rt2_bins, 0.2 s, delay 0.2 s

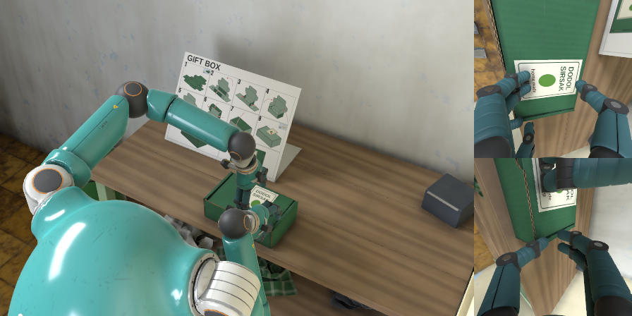R 470 -124 857, 77 -3 -64, 64 -3 77, 13, tips 0 -16 145, 12 15 146, -12 15 147. L 529 -38 860, 29 -2 -96, 96 -4 29, 70, tips 0 44 146, 12 -43 147, -12 -43 147. Base. Camera -531 -625 2032, 65 39 -65, 52 -86 0

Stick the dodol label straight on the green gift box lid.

0 128 128 128 128 128 128 183 128 128 128 128 128 128 128 128 128 142 131 128 128 128 128 104 128 128 128 128 128 128 128 128 128 128 128 128
